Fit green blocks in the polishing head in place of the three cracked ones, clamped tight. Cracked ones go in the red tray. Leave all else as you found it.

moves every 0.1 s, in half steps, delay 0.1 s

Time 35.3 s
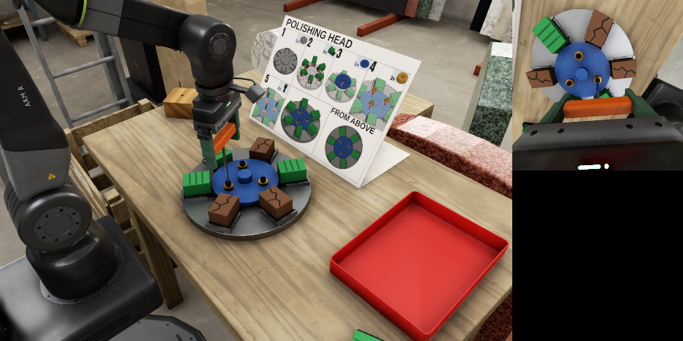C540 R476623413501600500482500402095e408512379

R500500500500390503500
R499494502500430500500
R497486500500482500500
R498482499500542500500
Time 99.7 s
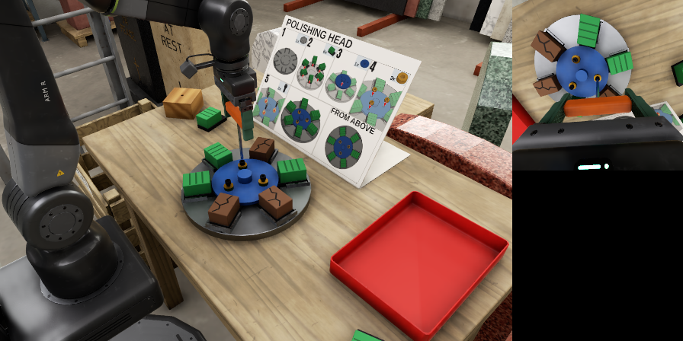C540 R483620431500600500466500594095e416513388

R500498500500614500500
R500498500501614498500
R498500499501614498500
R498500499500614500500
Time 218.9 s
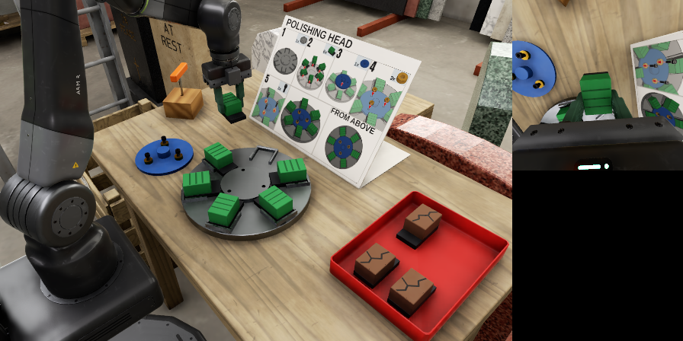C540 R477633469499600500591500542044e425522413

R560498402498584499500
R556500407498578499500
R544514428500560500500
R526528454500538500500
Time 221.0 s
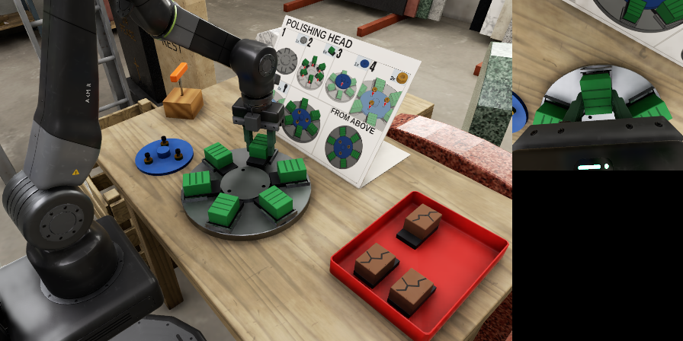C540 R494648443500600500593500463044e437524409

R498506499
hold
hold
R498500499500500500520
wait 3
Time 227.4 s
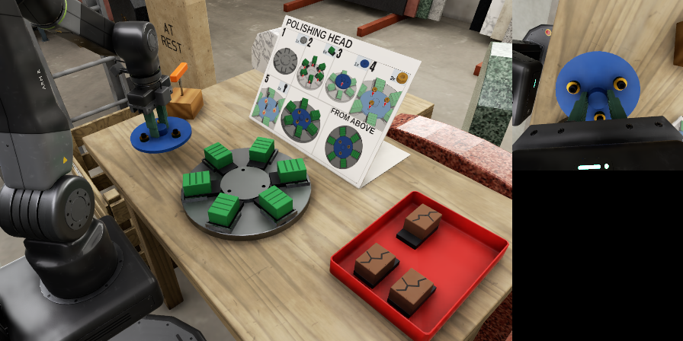C540 R432636455500600499537501593033e405514396

R562472457
R574482449
R579490445
R580492444
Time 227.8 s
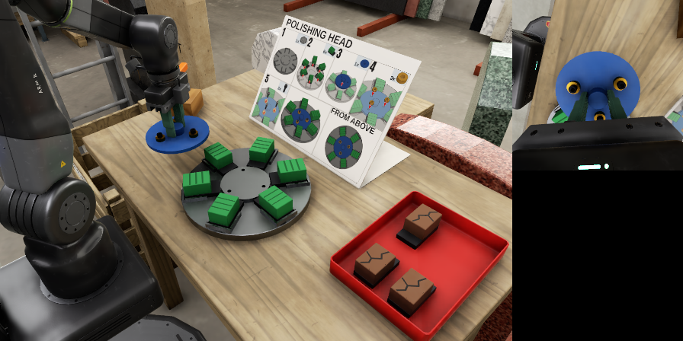C540 R448632444500600500537500593033e407512388

R580492444
R582492445
R582492445
R580492444
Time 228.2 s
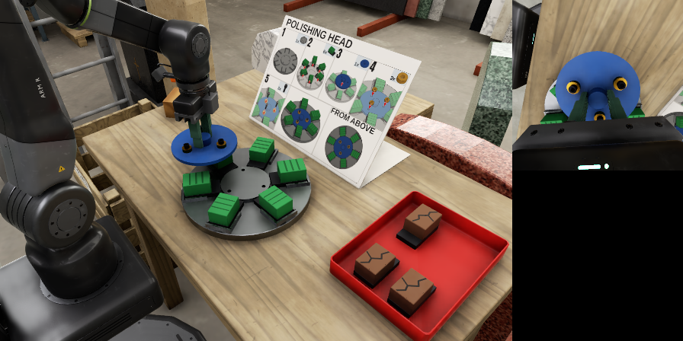C540 R464632434499600500537501593033e411513388

R580492444501500498500
R578494447
R562504457
R541514471
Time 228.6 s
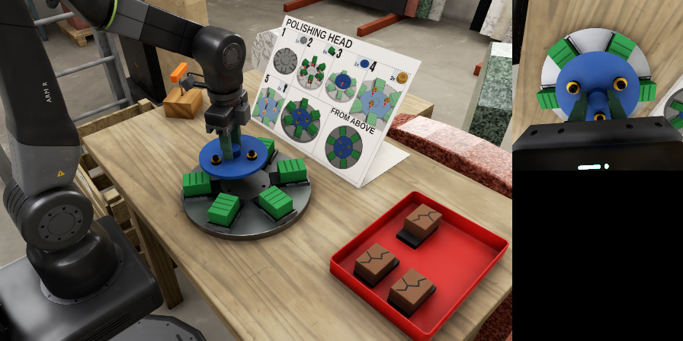C540 R482633421500600500537500593033e420514389

R521508486
R505498497
hold
hold
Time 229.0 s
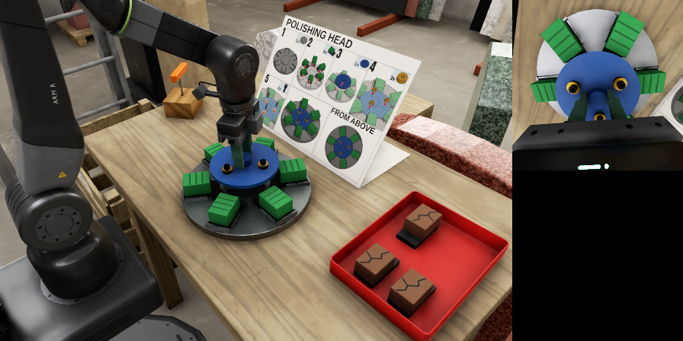C540 R485635420500600500537500593033e422515390

R500490500
hold
R500490500
hold
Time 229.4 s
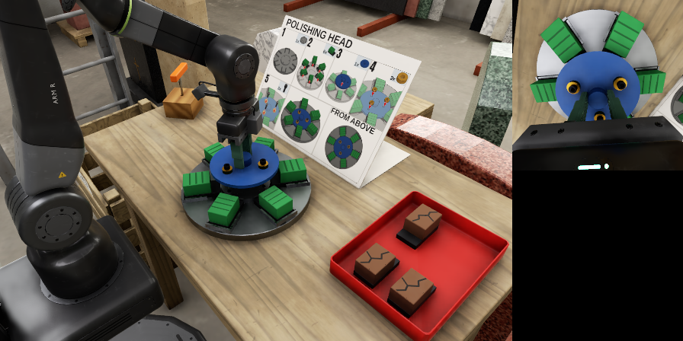C540 R485635420500600500537500593033e422515390

hold
hold
R496500499
R496512499
R496520499
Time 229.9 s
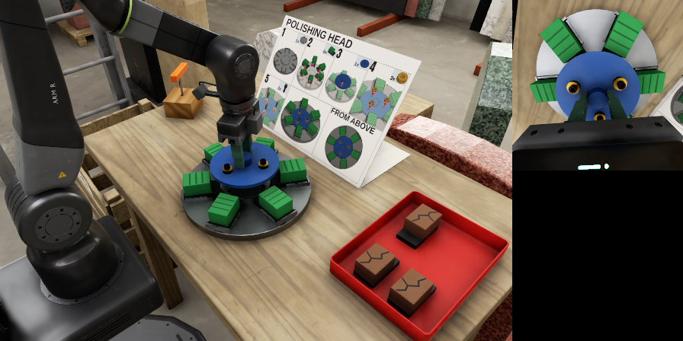C540 R485636420500600500537500593033e423515391

R497522498
R497520498
R497516498
R497512498
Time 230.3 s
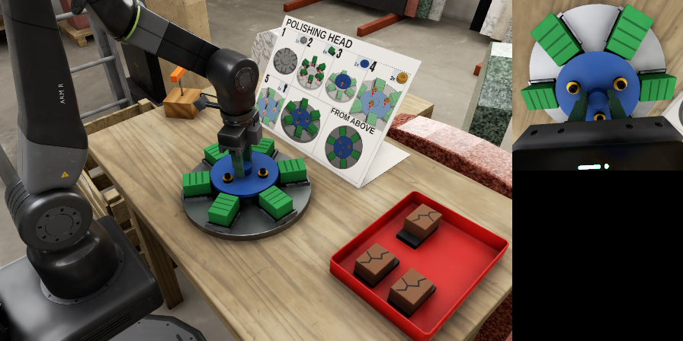C540 R484643420500600500537500593033e427517394

R498510499
R498506499
R498504499
hold
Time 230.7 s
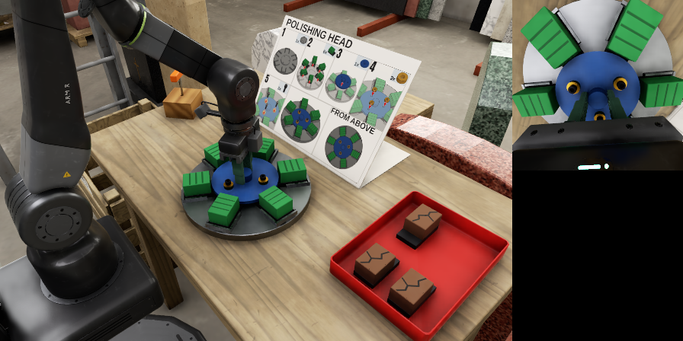C540 R484647420500600500537500593033e429518396

hold
hold
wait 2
R497492498
hold
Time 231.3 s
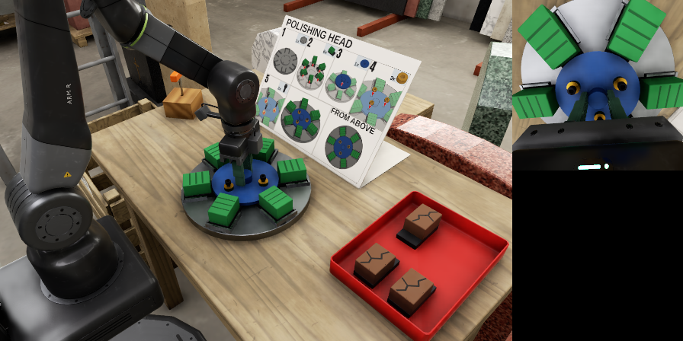C540 R484648420500600500537500593033e430518396

hold
hold
R498500499500500500522
hold
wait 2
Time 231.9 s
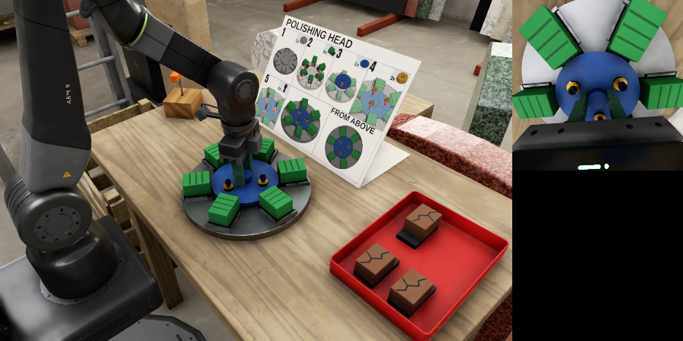C540 R484648420500600500537500593033e430518396

hold
hold
R497492500
R497476500
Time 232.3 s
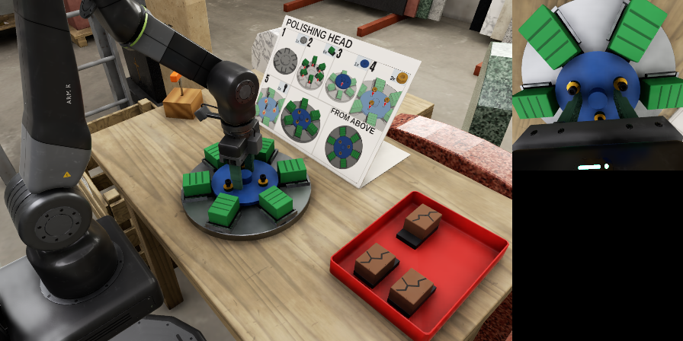C540 R484648419500600500536500593055e430518396

R499454502500498500500
R499434502
R495426509500490500540
R487432520500478500540
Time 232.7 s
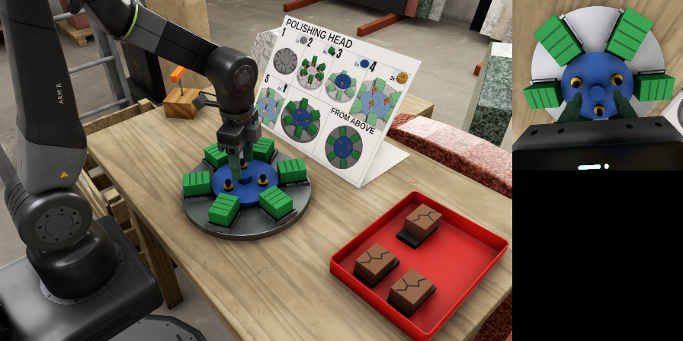C540 R484637420500600500535500594055e422515390

R479446537500462500540
R470462553500446500540
R465476567500434500540
R459486577500424500500
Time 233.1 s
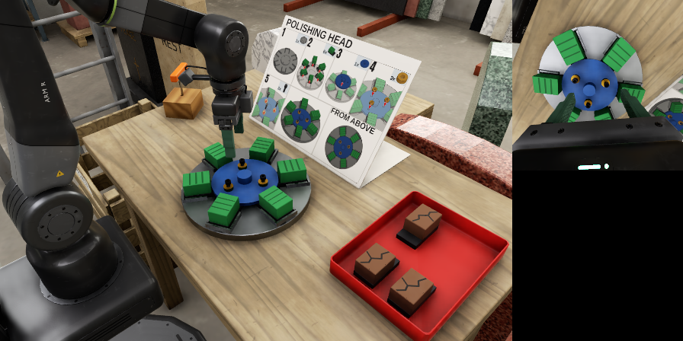C540 R480627428500600500509500600091e416513388

R458490582500420500500
R457490583500418500500
R455490582500418503500
R455492582500418503500
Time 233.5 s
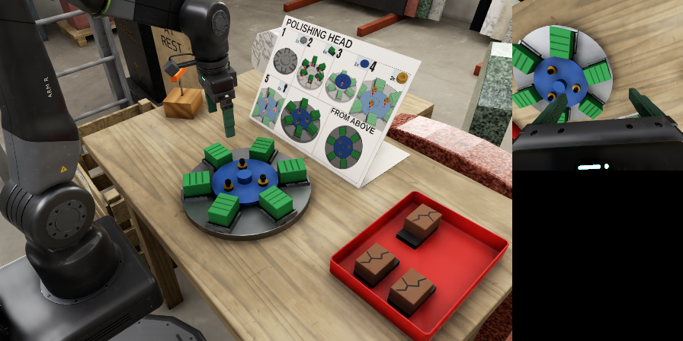C540 R471624445501600500451501587110e415514393

R458492582502418501500
R457490580502418501500
R457490580502418501500
R457492580500418500500
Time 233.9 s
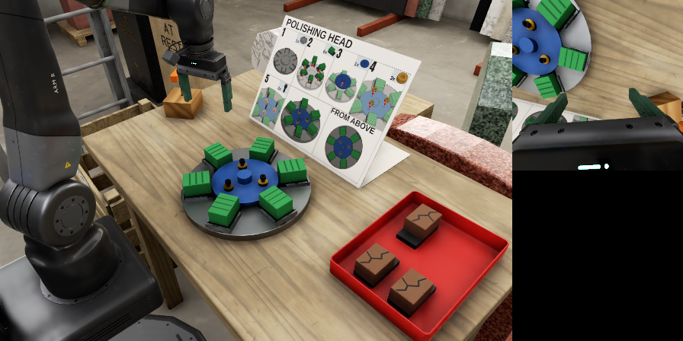C540 R461622463500600499409500542110e414516400

R457490583501418498500
R455490582502418501500
R457490580502418501500
R457490580502418501500
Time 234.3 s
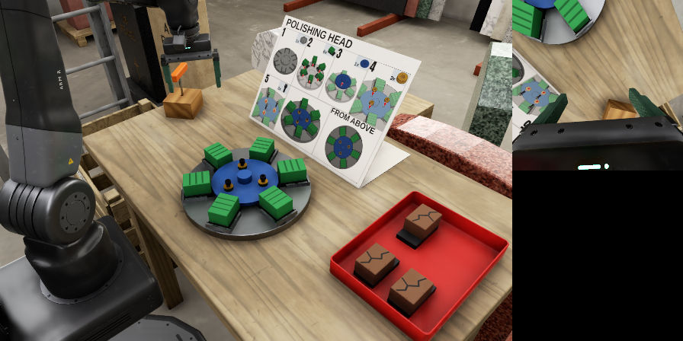C540 R452620481500600499402500481110e412518410

R457490580502418501500
R457490580500418500500
R458490579500418500500
R458490579502418501500
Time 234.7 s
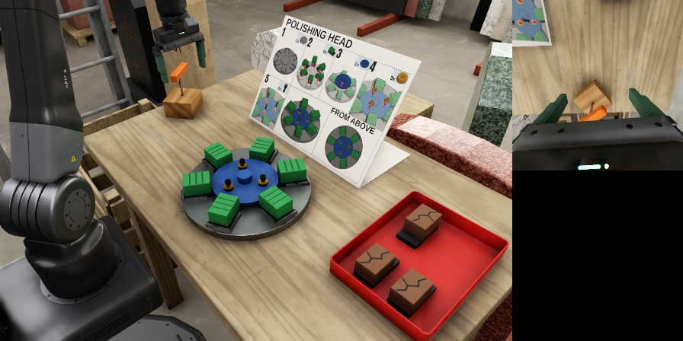C540 R442619500500600499431500427110e410523421

R465492567502430501500
R475494547502450501500
R486494524503472500500
R494496508503488500500
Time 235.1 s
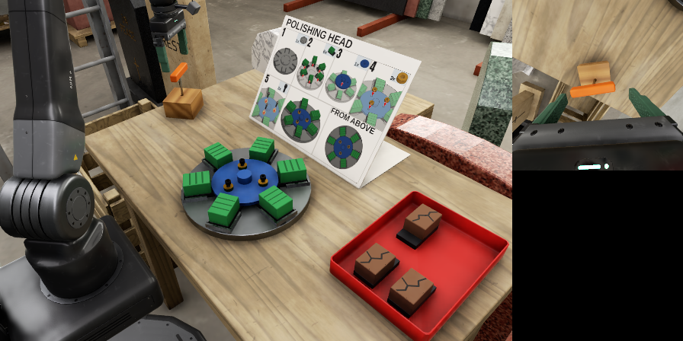C540 R434617515500600500478500402110e408529432

hold
hold
hold
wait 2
R501498496
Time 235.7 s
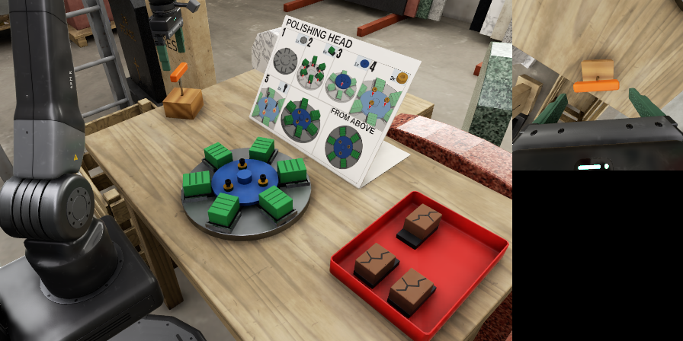C540 R434617516500600500481500402110e408529431

hold
hold
hold
R504514498496500505500
R506532499494500508500
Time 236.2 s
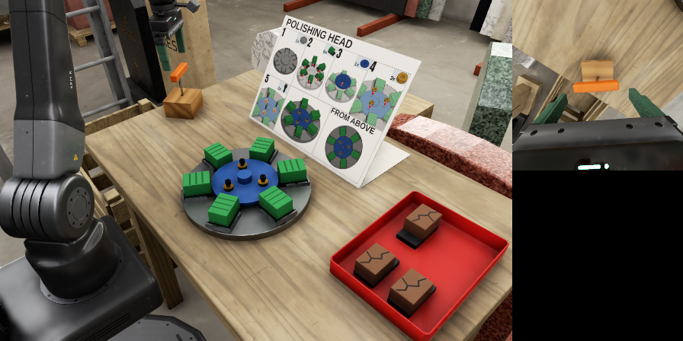C540 R434617516500600500481500402110e408529432

R506552499
R501560498
R500552497
R500538497
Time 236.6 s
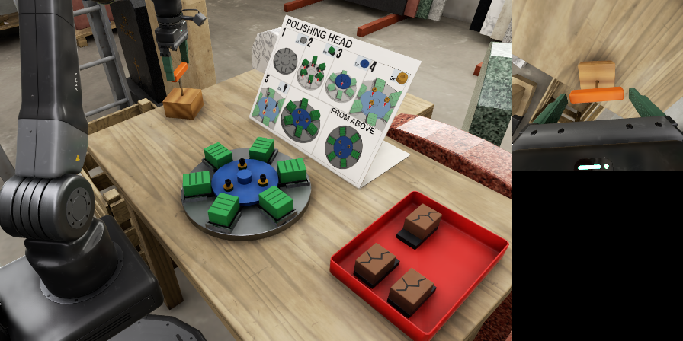C540 R435629516497600497481497402110e410533437

R501524496500500500500
R501516496
R500506497
hold
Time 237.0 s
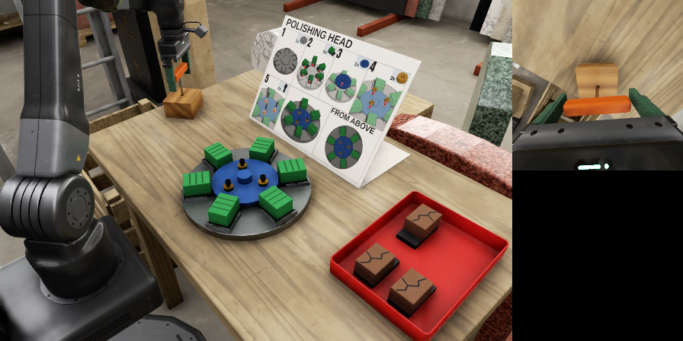C540 R435634516497600497481497402110e410534439

R498498499500500500460
R500498497500500500460
R500498497500500500460
hold
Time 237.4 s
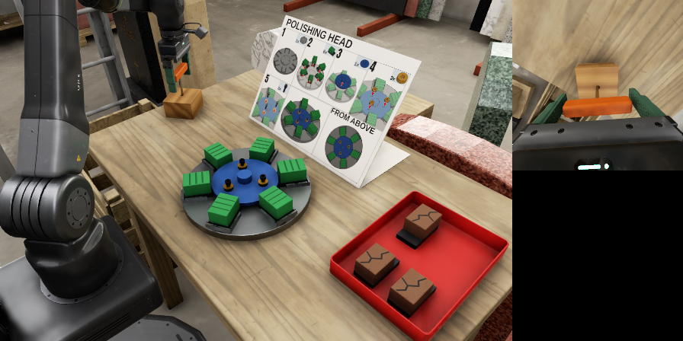C540 R435634516497600497481496402110e410534439

R500498497500500500460
R500498497500500500490
R500498497500500500490
R500498497500500500490
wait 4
R500486497
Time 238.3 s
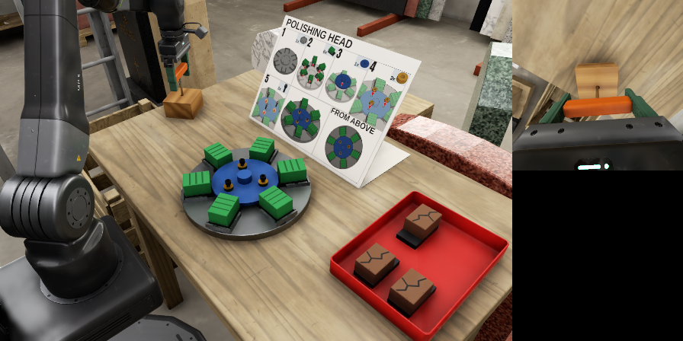C540 R435634516497600497481496402095e410534439

R500470497
R500446497
R500428497
R501418498
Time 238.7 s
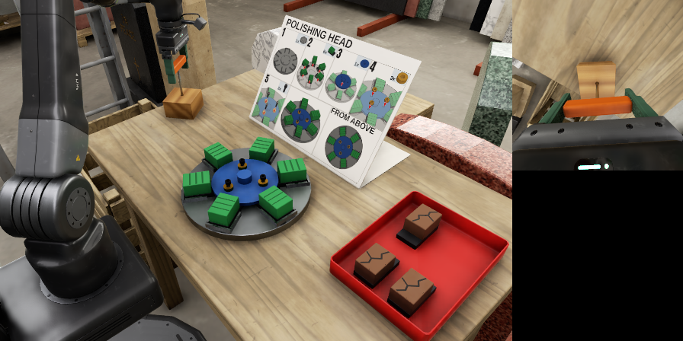C540 R435626516497600497481496402095e410533437

R500422497
R500440497
R500460497
R500482497
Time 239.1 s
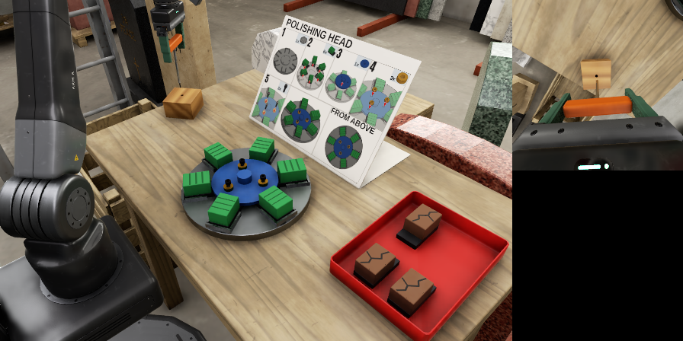C540 R435612516497600497481496402095e409529432

R500494497
hold
hold
R506498479500498500500
R516498457501494498500
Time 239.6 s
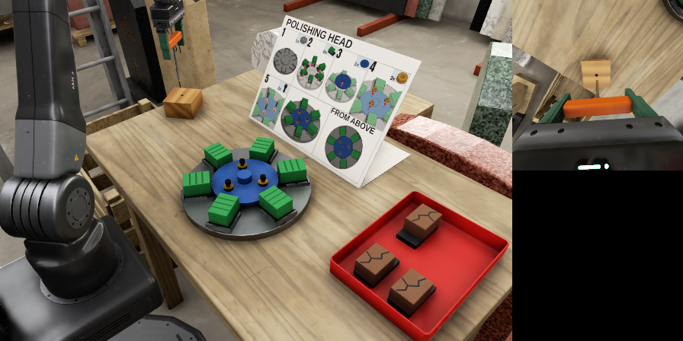C540 R435611516497600497481496402095e409529432

R529498426501488498500
R537498402501484498500
R540498391501482498500
R542500390500482500500
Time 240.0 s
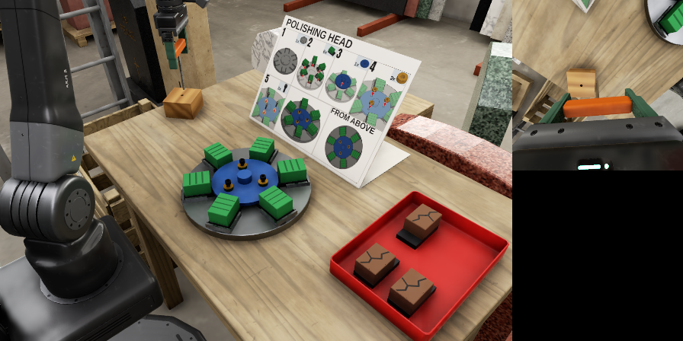C540 R442611499498600498491498400095e410523421

R543500391498482499500
R543500391500482497500
R542500390501480498500
R542500390501480498500
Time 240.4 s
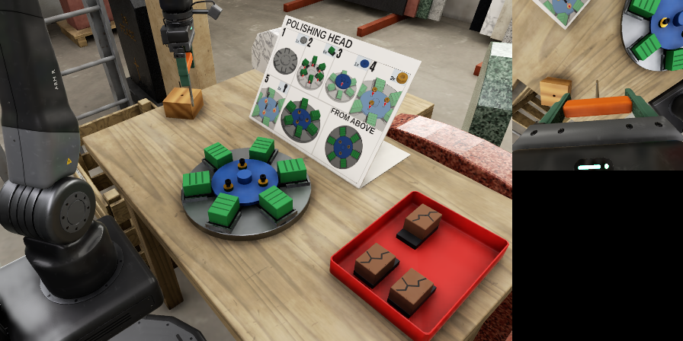C540 R451611475499600498505498400095e411516404

R542500390498482499500
R542500390498482499500
R543500391500482497500
R543500391501482498500
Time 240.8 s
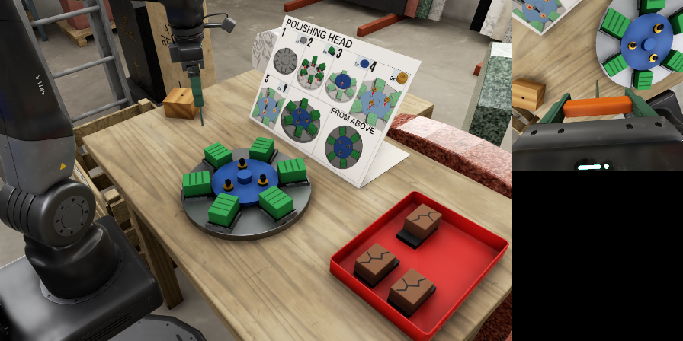C540 R460612451500600498519498402095e409513389

R542500393500482500500
R542500393498482499500
R542502393500482497500
R541500397500482497500
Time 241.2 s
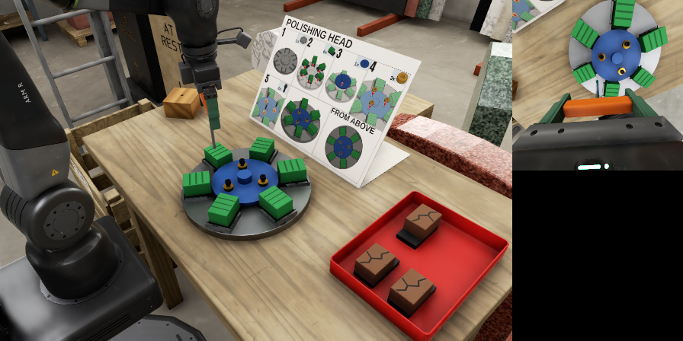C540 R470612428500600499532499405095e405511378

R532500421498486499500
R521500448498492499500
R511500476
R503498492500498500500
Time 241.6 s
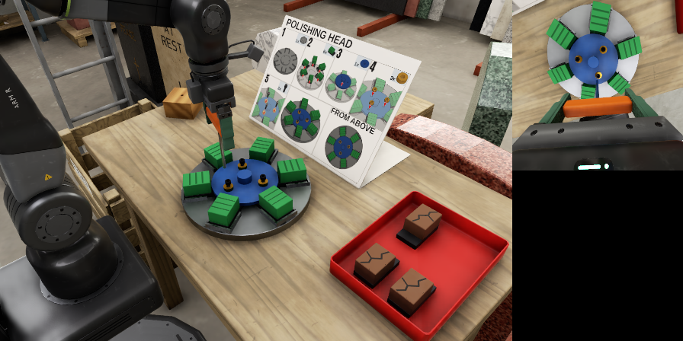C540 R476612413501600499541499409095e403511374

hold
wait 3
R500500503
hold
hold
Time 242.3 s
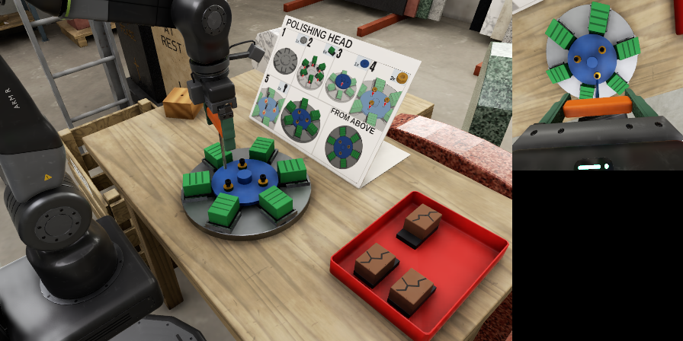C540 R476612413501600499541499409095e403511374

hold
R500510500
R500524500500498500500
R500534500
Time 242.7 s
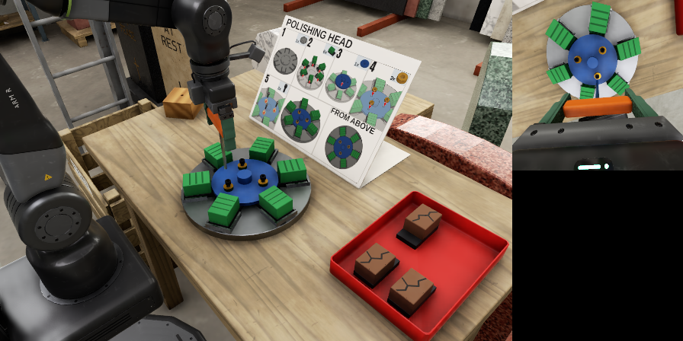C540 R476613413501600499541499409095e403511375

R498538499500496500500
R500532500
R500520500
R500508500
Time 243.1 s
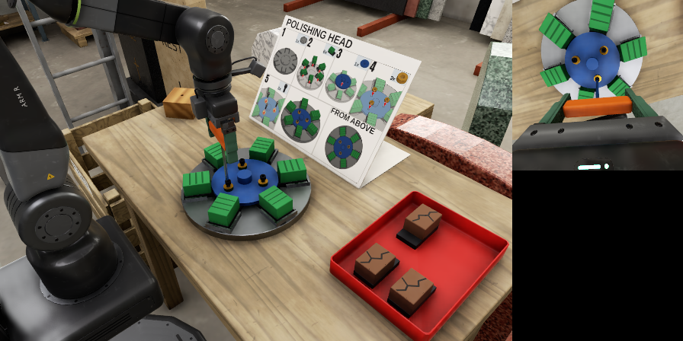C540 R476621413501600499543499410095e407511378

hold
hold
R497504500500528500500
R497504500500556500500
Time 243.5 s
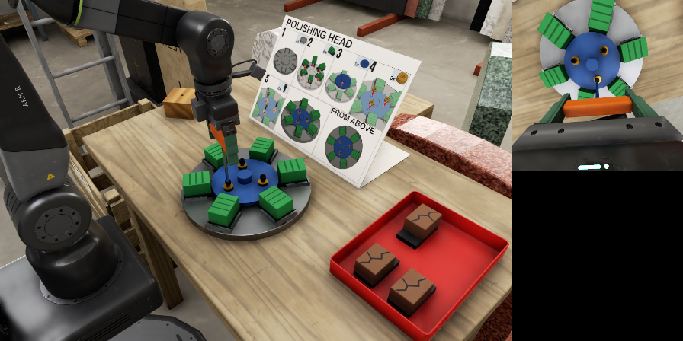C540 R476622413501600499541499409095e407511378

R499504502500570500500
R499500502500576500500
R499500502500580500500
R500500500500580500500
